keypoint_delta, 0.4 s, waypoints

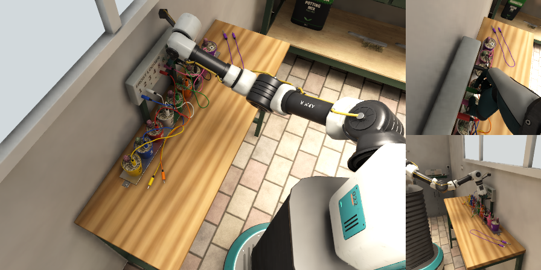R -117 873 813, -52 82 -22, 46 49 74, 12, tips 16 28 106, 17 66 107, 7 43 70, -10 42 60, -22 40 54. Base. Camera 1064, -1 86 51, 100 1 0

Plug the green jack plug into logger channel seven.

R544494489498497495502501502t501501500i500504501m499501504r500498505l501499505 B500500499
